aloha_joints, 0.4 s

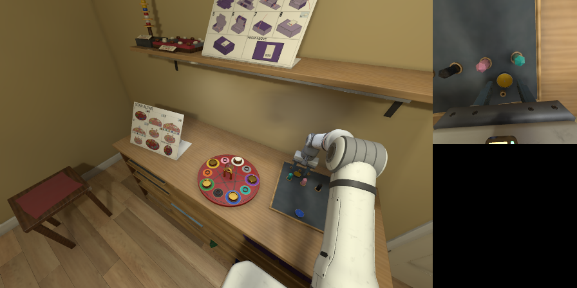R joints -9 56 70 0 53 9, 727 112 50, 1 1 -100, 0 100 1, 52. Torso joints 483. Base. Camera -6 197 743, 63 42 -65, 55 -83 0
[-0.165, 0.982, 1.228, 0.006, 0.917, 0.160, 0.47, 0.483, 0.000, 0.000, 0.000]

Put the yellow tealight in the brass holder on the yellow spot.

[-0.165, 1.014, 1.225, 0.006, 0.888, 0.159, 0.47, 0.483, 0.000, 0.000, 0.000]
